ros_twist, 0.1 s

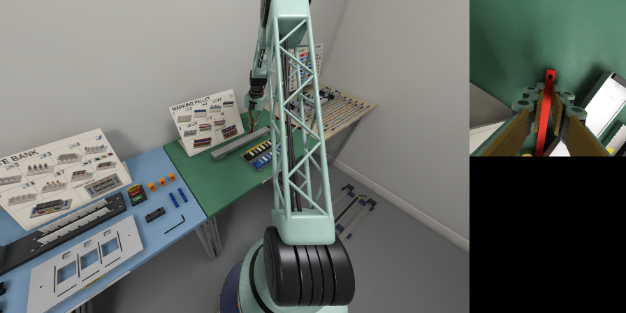R 744 -506 31, 1 -1 -100, -90 -43 -1, 13. Camera 46 162 717, 56 -41 -72, -59 -81 0

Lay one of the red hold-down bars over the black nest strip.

twist: {linear: {x: -0.008, y: 0.074, z: -0.001}, angular: {x: -0.01, y: 0.00, z: -0.08}}
gripper: {position: 0.000}
